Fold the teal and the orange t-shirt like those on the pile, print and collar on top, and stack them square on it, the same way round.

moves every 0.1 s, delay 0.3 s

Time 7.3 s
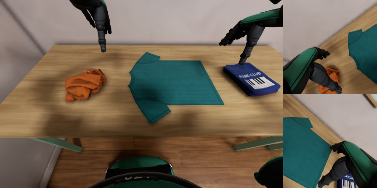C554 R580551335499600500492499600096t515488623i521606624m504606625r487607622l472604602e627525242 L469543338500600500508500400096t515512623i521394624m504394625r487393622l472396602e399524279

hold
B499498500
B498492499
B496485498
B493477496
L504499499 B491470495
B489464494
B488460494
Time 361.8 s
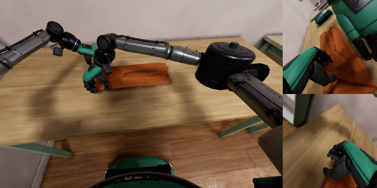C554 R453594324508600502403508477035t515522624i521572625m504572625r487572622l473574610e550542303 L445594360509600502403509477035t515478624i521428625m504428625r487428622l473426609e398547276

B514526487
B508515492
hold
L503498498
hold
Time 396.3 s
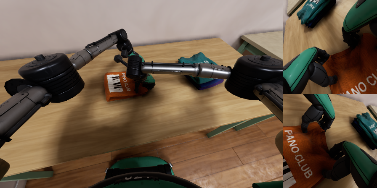C554 R499609339484599495563514577045t515516625i521577625m504576625r488577622l472578609e573549299 L491610370484598493404483480045t515484624i521424625m504424625r487424621l473424609e449546294

R498502497499500502500t500505500i500495500m500495500r500495500l500495500 L496501500500500501500t500496500i500505500m500504501r500505500l500505500e498499501
R498502497498500502500t500505500i500494500m500495500r500495500l500495500 L497501499500500502500t500496500i500505500m500504500r500505500l500505500
R499502498t500505500m500495500r500495500l500495500 L497501499499500502500t500495500i500505500m500505500r500505500l500505500
R498502498498500501500t500505500i500495500m500495500r500495500l500495500 L497501500t500495500i500505500m500505500r500505500l500505500
Rt500505500i500494500m500495500r500495500l500495500 L497500500500500501500t500495500i500505500m500504500r500505500l500504500
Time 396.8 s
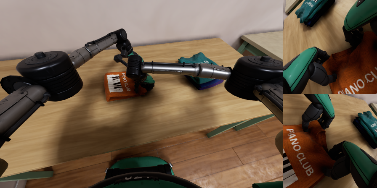C554 R498609338482598493562517576034t515522625i521572625m504570625r488569622l472570609e573549299 L490610369481598492404480480033t515478624i521431625m504430625r488431621l473432609e449545294

R498502498498499501500t499506500i500494500m499495500r500495500l500495500 L497500500500500502500t500495500i500505500m500505500r500505500l500504500
R498501497498499501500t499506500i500494500m499495500r500495500l500495500 L497500500t500494500i500506500m500505500r500505500l500504500
R499501497498500501500t500506500i500493500m500495500r500495500l500495500 L497501499500500501500t500494500i500506500m500505500r500505500l500504500
R499502498t500507500i500493500m500495500r500495500l500495500 L497501499500501501500t499494500i500507500m500505500r500505500l500504500
R499502499499500501500t500507499i500492499m500494499r500495500l501495500 Lt499493499i500507499m500505500r500505500l500504500
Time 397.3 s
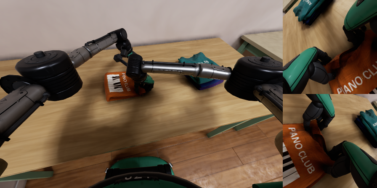C554 R497609337480598490561520576020t515528625i521564626m504563625r488561622l472562609e573549299 L488610369478597491405477480020t516472625i521438626m504436625r488439621l473439609e448544294

Rt500509499i500491499m500494499r500495500l501495500 Lt499492499i499509499m500505500r500505500l500504500
Rt500504499i500491499m500494500r500495500l500495500 Lt500497499i499509499m500506500r500505500l500505500
R500501499i499497499m500494500r500494500l500495500 Li499504499m500506499r500506500l500505500
Rm500493499r500494500l500495500 Lm500507499r500506500l500505500
Rm500492498 Lm500507499
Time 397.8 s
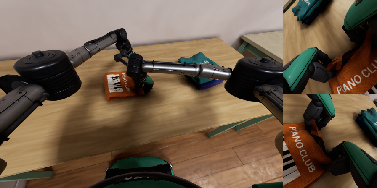C554 R497609336479597489561522576011t515532626i522558627m504557626r487554622l473554609e574550299 L488610369477597491405476481012t515470625i522443627m504442626r487446622l473445609e448544295

Rt500507498i500495498m501496498 Lm500507499
Rt501524492i499487495m501493496 Lt499493499i500505499m500503499
Rt504540482i498478491m502489494r500499499 Lt501476493i499513495m501506496
Rt506549473i498473487m501486492 Lt503460483i498522490m501511493
Lt506451473i497528486m502515491
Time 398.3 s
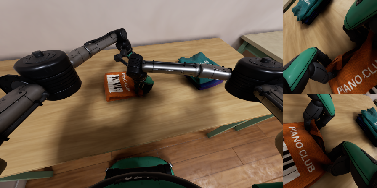C554 R497609336479597489561522576010t516530626i521557626m504553626r487548622l472549609e574550299 L488610369477597491405476481011t516472625i521444626m503448627r487452622l473451609e448544294

Rm501485492
Rt507548473i497474487 Lm503513493
Ri498473487m504485492 Lt506453474i496528486m504514493
hold
Rm503484491 Lm503515492
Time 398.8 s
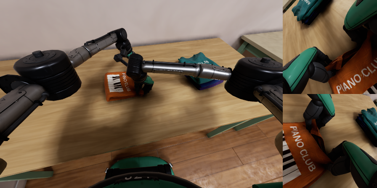C554 R497609336479597488561522576005t515534625i521555626m502553626r487549622l472549609e574550299 L488610369477597491405476481004t516468624i522447626m501449625r487452622l473451609e448544295

Rt508548472i498472486m505484492 Lt506452473i496529485m503516492
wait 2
Ri498472486
Lm503516491
R500501500 L499501501
R500497500501500499500 L499498501500499499500
R499493500501500498500 L498494500500499498500
R497488499502501498500m505483491 L497489500500500497500i496529485
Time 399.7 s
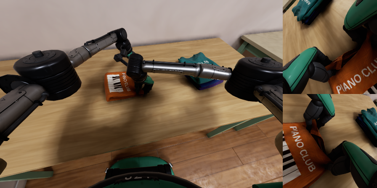C554 R497609336479597489561522576005t514534625i521555626m501553627r487550622l472549609e574550299 L488610369477597491405476481004t516468625i522448626m503450626r487452622l473451609e448544295

R496485499503501498500 L496486500500500496500
R496483499503500497500e494489504 L496484499500500495500t506451473
R495482498503500497500 L495483498500500496500
R494481497504501497500 L494482498501500496500
R493482497504501497500 L493481499501500496500
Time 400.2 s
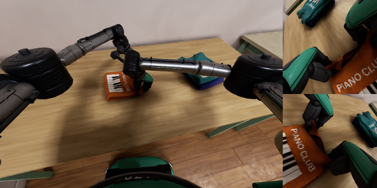C554 R496604335482598492562518576005t514534625i521555626m502554627r487550622l472549609e572548299 L486605368482598491404481481004t516468625i522448626m503450626r487452622l473451609e442543294

R492482498503500497500 L492481499500500496500m503517491
R492483498503500497500 L492482498500500497500
R492484497503500497500e489484504 L492484498500499497500
R492486497503501498500e489479504 L492486498t506451472
R493488497502500498500e490481503 L492488498500500498500
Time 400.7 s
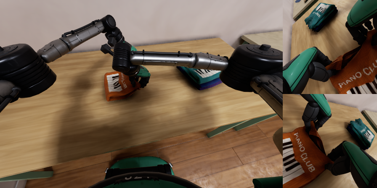C554 R493594335487599499563509577005t514534625i521555627m502554627r487550622l472549609e567543302 L483596368489599492403488480004t516467625i522448626m503449627r487452622l473451609e433541294

R495491498501500499500e493487502 L494491499
R497495499 L497495500
L500498500
hold
hold
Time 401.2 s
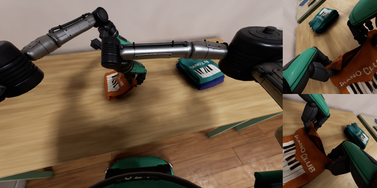C554 R489588334491600503564504577005t514534625i521555627m502554627r487550623l472549609e562535303 L480589367493599492402491480004t516467625i522448626m503449627r487452622l473451609e426539293

hold
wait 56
R499494499501500499500e496493501 L498494499500500499500
R497489498502500498500e494486501 L496488499500500497500e493494499
R496485498503500497500e493481500 L494485498500499496500
R495484497503500497500e491479500 L493485498500499496500
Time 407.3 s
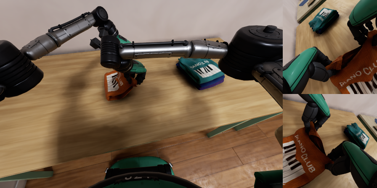C554 R489588334491600503564504577005t514534625i521555627m502554627r487550623l472549609e562534303 L480589367493599492402491480004t516467625i522448626m503449627r487452622l473451609e426539293

R495484497503499498500e492477499 L494484498501499496500
R496484497503499498500e493481499 L494484498501498497500
R496482498503498497500e493480498 L494481498501497496500
R497483497503498497500e493479497 L493483496500497496500
R497481498503498498500e495479496 L493481497501497496500
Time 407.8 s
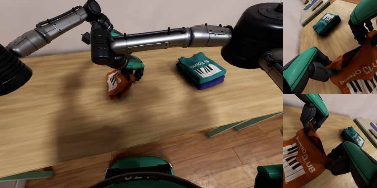C554 R487581333495600508564498577005t514535625i521555627m502554627r487550623l472549609e558524303 L477582366499600493402497479004t516467625i522448626m503449627r487452622l473451609e421537291

R498482497503497498500e497483496 L494482497501497496500
R499482498503497497500e498484496 L495483497501497496500
R500482498504497498500e499480495 L496483497501496496500
R502484498503496498500e501482494 L496484497501496497500
R503483499503496498500 L497483497501495497500
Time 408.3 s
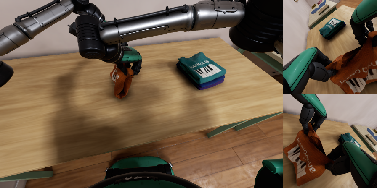C554 R486572332499599513560490579005t514535625i521555627m502554627r487550623l472549609e555514302 L474573365507600495404505473004t516467625i522447626m503449627r487452622l473451609e413535288

R504482499503495498500 L498482496501494496500
R505483497503493498500 L497484494501493496500
R506483498504492498500e511484493 L497484494501492497500
R507484498504492498500e513476489 L496484493501491497500
R508485498503491499500e514482490 L496485492501490497500
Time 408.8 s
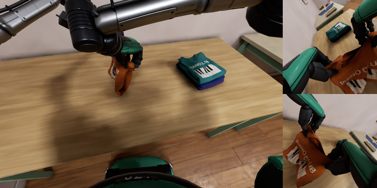C554 R487563331502598519553483583005t514535625i521556627m502554627r487550623l472549609e557506299 L473564363514599498407512465004t516467625i522447626m503449628r487452622l473451609e407533285

R508484498503490499500e520488492 L496485492501489497500
R508486499502489499500 L498486491501489497500
R509487500502489499500 L498487491501488498500
R509489499502489500500 L497490491501488499500
R509490500501489500500 L497491491501489499500
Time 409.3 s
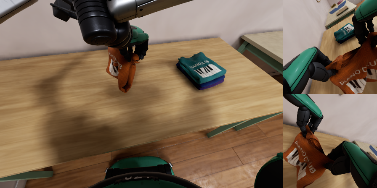C554 R491554331501597525538476589005t515535625i521556627m501555628r487550623l472549609e565497295 L471556359519598503415518450004t515467625i522447626m503449628r487452622l473451609e398531278

R509491501500489500500e526506495 L498491490500489500500
R509492501500488500500 L499492490500489500500
R510493501501488500500 L500492490500488500500
R510492501501489500500 L500493490499488500500
R510492502500489500500i497470485 L501493489500488500500
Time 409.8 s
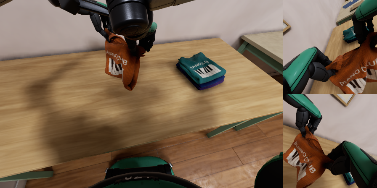C554 R495549331496596527519474595004t516536625i521556627m501554627r487550622l472549609e577497292 L470550355520598509429521433004t515467625i522447626m503449628r487452622l473451609e391528272

R510493502500488500500 L501493489500488500500
R510493502500488500500 L502493489500488501500
R510493503500488500500 L503494490499488501500
R511494503500488501500 L504494489500488500500
R511495503500488501500 L504495489500487500500e500490498
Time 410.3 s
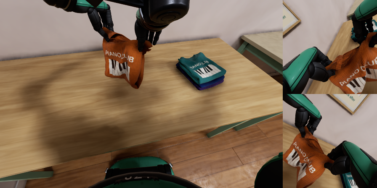C554 R500545332491596526497474597004t517536625i522557627m502554627r487549622l472549609e591501287 L470546349518597514445521419004t514467625i522447626m503448628r487451623l473451609e387524267

R510495503500488500500 L504495489500487500500
R510495504500488500500 L505495489500488500500
R509496504500488500500 L505496489499488501500
R509496504500488500500 L505496489499488501500
R509497504500488500500 L506497489500489500500
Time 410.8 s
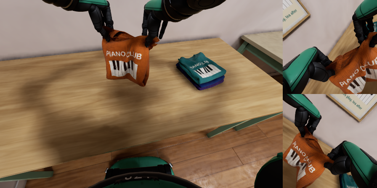C554 R505542333485596523475474593004t518536625i522557627m502554627r487549622l472549609e602506281 L472543344514597517466521409004t514467625i522447626m503448628r487451623l473451609e387520266

R509497504500489501500 L506498490500489500500
R508498503500489501500 L506498490500489500500
R507498503500490500500e508504492 L507498490500489501500
R507498504500490500500e506502493 L506498491500490501500
R506498504500490500500 L507498491499491500500
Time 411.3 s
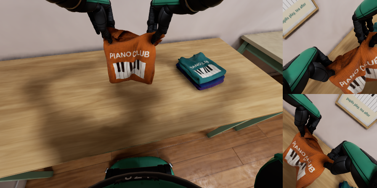C554 R509540335480596519455474586004t519536625i522557627m502553627r487548622l472549609e610511275 L475542338510598520486521403004t514467625i522447626m503448628r487451623l473451609e390516269

R506498503500491500500 L507499491499491500500
R506499502500492500500 L506499492500491500500
R505500503500492500500 L505499493500492500500
R504500503500493500500 L505499494500493501500e508491505
R503499502500496500500 L503500496
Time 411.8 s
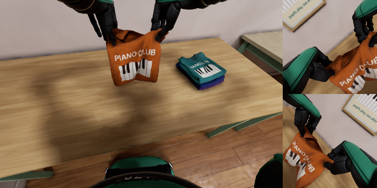C554 R512539337477596515440474576003t520536625i522557627m502553627r487548622l472549609e613513272 L478541333506598521504520402004t513467625i522447626m503448628r487451623l473451609e395513273

R501499500 L501500498500498500500
hold
hold
hold
hold
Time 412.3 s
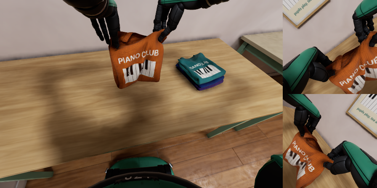C554 R514540338476596512433474569003t520537625i522557627m502553627r487548621l472549609e613515272 L480541331504598522514521403004t513467625i522447626m503448628r487451623l473451609e399510276

hold
hold
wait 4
B500497501
B499492502
B499487504
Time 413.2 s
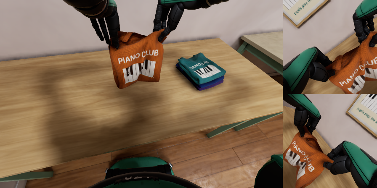C554 R514540338476596512433474569003t520536625i522557627m502553627r487548621l472549609e613515272 L480541331504598522514521403004t513467625i522447626m503448628r487451623l473451609e399510276

B499481506
B498476508
B498471509
L501499499 B498466510
B497462512
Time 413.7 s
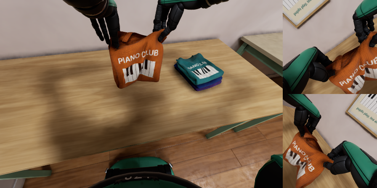C554 R514540338476596512433474569003t521536625i522557627m502552627r487548621l472549609e613515272 L480541331504598522514521403004t513467625i522448626m503448628r487451623l473451609e398510276

B497458514
B497454515
B497450516
B496447517
B496445517
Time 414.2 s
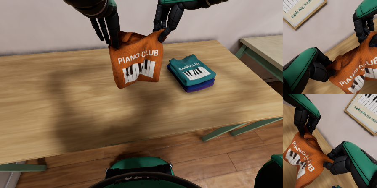C554 R514540338476596512433474569003t521537625i522557627m502552627r487548621l472549609e612515271 L480541331504598522514521403004t513467625i522448626m503448628r487451623l473451609e397510277

B497443518
B497441519
B496440519
B496439519
B496439519
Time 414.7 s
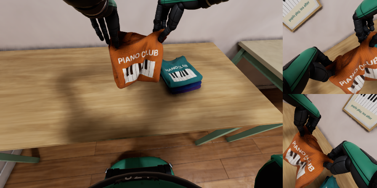C553 R514540338476596512433474569003t521537625i522557627m502552627r487547621l472549609e611515271 L480541331504598522514521403004t513467625i522448626m503448628r487451623l473451609e396510277

B496439519
B496440519
B497442519
B497444518
B497446517
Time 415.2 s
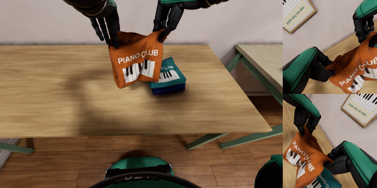C554 R514540338476596512433474569003t521537625i522557627m502552627r487547621l472549609e610515271 L480541331504598522514521403004t513467625i522448626m503448628r487451623l473451609e396510277

B496448516
B497452516
B497455514
B497459513
B497464512
